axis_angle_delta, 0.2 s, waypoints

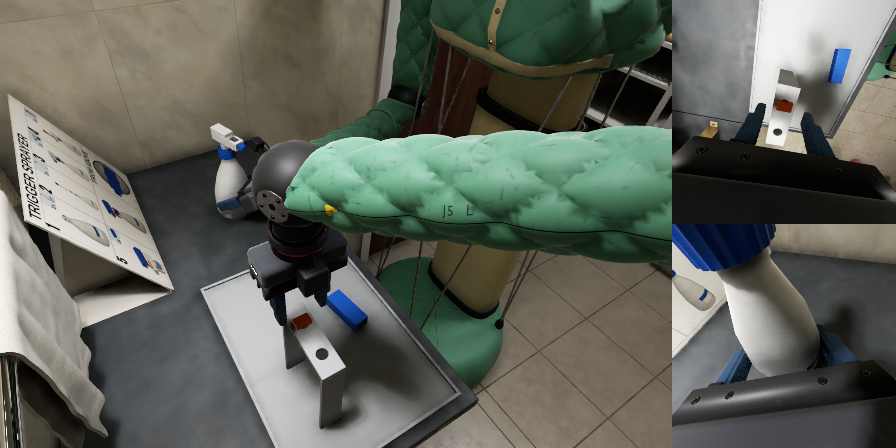R 604 -216 44, 49 -67 -56, -81 -59 0, 82. L 687 245 212, 0 0 -100, -100 4 0, 50. Camera 851 545 693, -42 -59 -69, -83 55 4

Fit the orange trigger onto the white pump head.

right position: 0.0 0.0 -0.1; rotation: 0.01 1.00 -0.06 0.3; gripper: 7.2
left position: -0.1 0.0 -1.7
